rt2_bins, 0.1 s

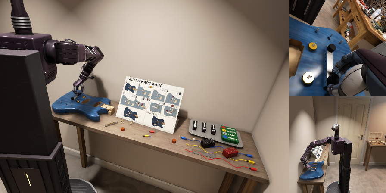R 474 -34 85, 0 0 -100, -69 72 0, 21, tips 13 23 104, 20 57 105, 6 55 106, -8 34 55, -18 33 50. Base. Camera -690 -499 657, 90 -4 -44, -1 -100 7

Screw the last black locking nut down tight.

0 128 128 128 128 128 128 215 128 129 128 128 127 128 128 127 128 128 128 128 128 128 128 128 128 128
